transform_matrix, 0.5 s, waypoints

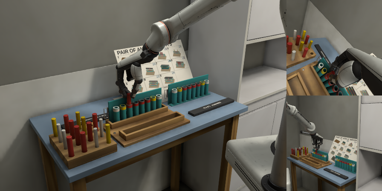R 490 466 939, 3 3 -100, 65 76 4, 7, tips 21 52 176, 34 82 178, 9 80 177, -14 61 79, -31 59 72. Base. Camera -548 593 1357, 91 -16 -38, -18 -98 -1
matrix: -0.757 0.652 0.033 0.490 0.653 0.757 0.026 0.466 -0.008 0.041 -0.999 0.939; gripper: 0.007; thumb: 0.021 0.052 0.176; index: 0.034 0.082 0.178; middle: 0.009 0.080 0.177; ring: -0.014 0.061 0.079; little: -0.031 0.059 0.072
base: 0.000 0.000 0.000

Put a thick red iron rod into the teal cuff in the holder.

matrix: -0.757 0.652 0.033 0.489 0.653 0.757 0.026 0.467 -0.008 0.042 -0.999 0.943; gripper: 0.010; thumb: 0.021 0.051 0.176; index: 0.034 0.083 0.178; middle: 0.009 0.082 0.178; ring: -0.014 0.062 0.079; little: -0.030 0.059 0.072
